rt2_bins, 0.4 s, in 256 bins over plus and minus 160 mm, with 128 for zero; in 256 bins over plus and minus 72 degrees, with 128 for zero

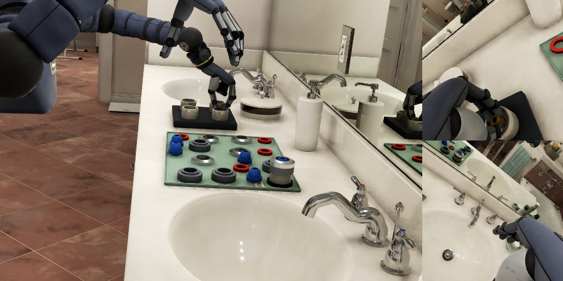R 391 -420 335, 0 0 -100, 98 -20 0, 96, tips 15 -12 123, 21 106 124, 4 106 125, -13 107 122, -28 104 102. L 603 307 63, 0 0 -100, -100 -7 0, 7, tips 15 -35 124, 24 -57 125, 6 -59 125, -10 -43 56, -22 -42 51. Base. Camera 202 -1426 497, 21 93 -29, 98 -19 8

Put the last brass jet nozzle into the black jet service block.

0 128 128 128 128 128 128 0 128 128 128 128 128 128 128 128 128 128 128 128 128 128 128 128 128 128 128 128 127 220 127 136 130 130 121 129 128 123 129 128 128 128 128 128 128 128 128 128
